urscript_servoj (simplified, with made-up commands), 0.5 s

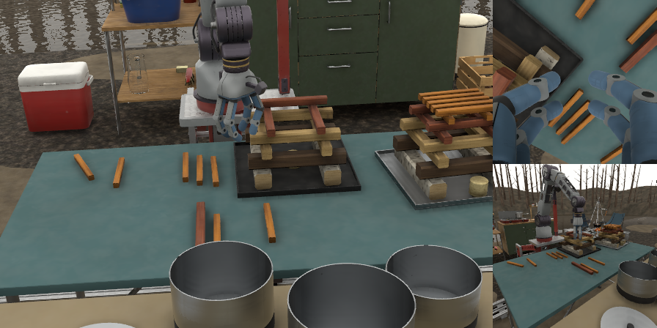R joints -4 19 113 1 48 52, 778 36 173, 0 1 -100, 66 -75 -1, 29, tips 18 -22 146, 18 22 147, -18 23 146, -18 -22 147. Torso joints 357. Base. Camera 2272 8 820, -90 2 -44, 5 100 -4
servoj([-0.0725, 0.3255, 1.9784, 0.0097, 0.8395, 0.9146])
rq_move(197)
set_thumb([0.018, -0.022, 0.146])
set_index([0.018, 0.022, 0.147])
set_middle([-0.018, 0.023, 0.146])
set_ring([-0.018, -0.022, 0.147])
set_torso([0.357])
set_base([0.000, 0.000, 0.0000])

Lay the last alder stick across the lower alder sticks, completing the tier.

servoj([0.0444, 0.5383, 1.7264, 0.0029, 0.8817, 1.1937])
rq_move(196)
set_thumb([0.018, -0.023, 0.146])
